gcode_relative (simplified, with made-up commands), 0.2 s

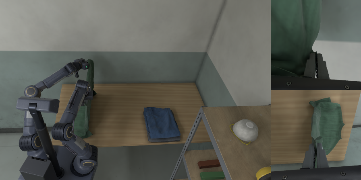R 365 -77 429, 26 9 -96, -32 95 0, 4. L 771 46 457, 91 -28 -32, 29 96 0, 3. Base. Camera -625 -537 1603, 71 9 -70, 20 -98 8

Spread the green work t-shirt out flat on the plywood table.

T1 G91 G1 X3.1 Y-11.6 Z-22.8 A-0.5 B0.9 C0.1 S0.1
T2 G91 G1 X5.2 Y-12.9 Z-25.3 A0.3 B1.4 C0.0 S0.0
